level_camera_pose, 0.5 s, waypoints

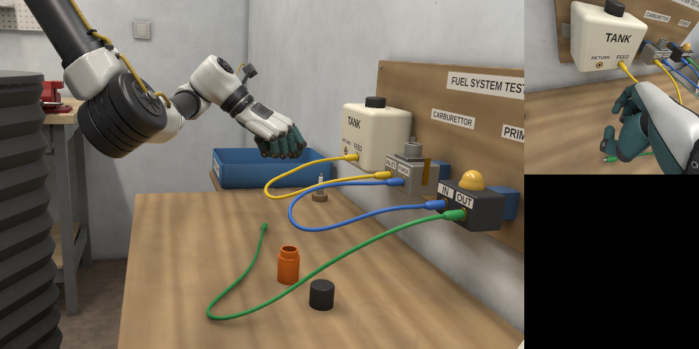R 54 223 987, 27 93 26, 84 -10 -53, 11, tips 17 28 106, 17 66 108, 6 43 74, -10 40 66, -21 39 59. Base. Camera 368, 1 25 97, 100 -3 0
R513556497527593526584490447011t500500500i500500500m500500500r500500500l500500500 B500500500

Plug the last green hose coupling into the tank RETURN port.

R504583485504596527599500486011
